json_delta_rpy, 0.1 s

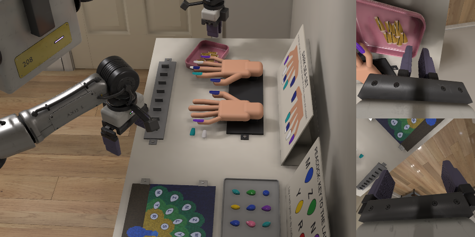R 505 -141 274, 0 0 -100, 0 -100 0, 94. L 283 565 79, 0 0 -100, -19 98 0, 16. Base. Camera 1234 -853 1232, -46 58 -67, 81 58 -6

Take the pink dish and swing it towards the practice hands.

{"left": {"position": {"x": -0.3, "y": 1.8, "z": -8.9}, "rotation": {"roll": 0.1, "pitch": -0.1, "yaw": -0.2}}}
